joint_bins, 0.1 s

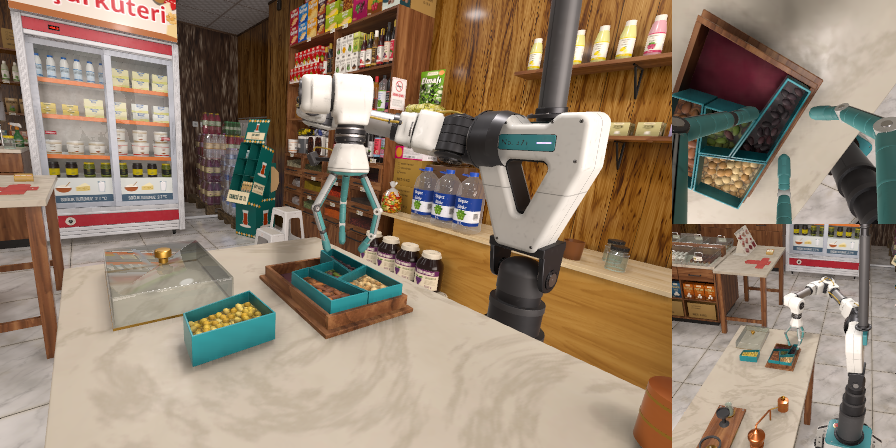R joints 111 54 -99 120 -80 88 63, 418 -158 77, 0 2 -100, -100 -3 0, 65, tips 0 -39 200, 34 19 199, -33 19 199. Torso joints 271. Base. Camera 801 405 277, -52 -82 -23, -85 53 6

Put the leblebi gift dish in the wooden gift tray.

129 125 128 124 129 128 130 93 128 130 128 127 127 128 129 127 128 128 128 128 128
